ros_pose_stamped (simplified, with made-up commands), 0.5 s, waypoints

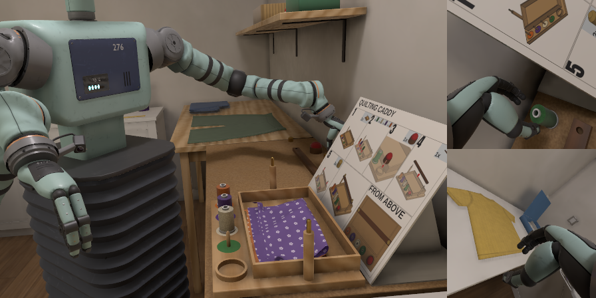R 400 -334 196, 25 -8 -96, 93 -26 26, 45, tips 13 10 105, 18 68 105, 3 68 105. L 503 467 90, 0 0 -100, -98 -21 0, 46, tips 12 -10 104, 18 -68 106, 3 -68 105. Base. Camera 793 -541 424, -56 78 -29, 82 57 -7
right_pose: {position: {x: 0.3997, y: -0.3335, z: 0.1956}, orientation: {x: 0.790, y: 0.598, z: 0.078, w: 0.107}}
right_gripper: {position: 0.0453}
right_thumb: {thumb_x: 0.0128, thumb_y: 0.0104, thumb_z: 0.1046}
right_index: {index_x: 0.0180, index_y: 0.0681, index_z: 0.1050}
right_middle: {middle_x: 0.0033, middle_y: 0.0684, middle_z: 0.1053}
left_pose: {position: {x: 0.5026, y: 0.4675, z: 0.0903}, orientation: {x: 0.779, y: -0.627, z: 0.001, w: 0.000}}
left_gripper: {position: 0.0456}
left_thumb: {thumb_x: 0.0124, thumb_y: -0.0102, thumb_z: 0.1045}
left_index: {index_x: 0.0177, index_y: -0.0684, index_z: 0.1057}
left_middle: {middle_x: 0.0034, middle_y: -0.0685, middle_z: 0.1052}
base: {forward: 0.0000, left: 0.0000, turn_left: 0.000}

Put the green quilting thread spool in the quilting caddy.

right_pose: {position: {x: 0.4002, y: -0.3335, z: 0.1955}, orientation: {x: 0.790, y: 0.598, z: 0.078, w: 0.107}}
right_thumb: {thumb_x: 0.0131, thumb_y: 0.0104, thumb_z: 0.1045}
right_middle: {middle_x: 0.0033, middle_y: 0.0681, middle_z: 0.1054}
left_pose: {position: {x: 0.5067, y: 0.4662, z: 0.0392}, orientation: {x: 0.782, y: -0.624, z: 0.001, w: 0.000}}
left_thumb: {thumb_x: 0.0125, thumb_y: -0.0105, thumb_z: 0.1045}
left_index: {index_x: 0.0176, index_y: -0.0677, index_z: 0.1057}
left_middle: {middle_x: 0.0034, middle_y: -0.0677, middle_z: 0.1051}
base: {forward: 0.0000, left: 0.0001, turn_left: 0.000}
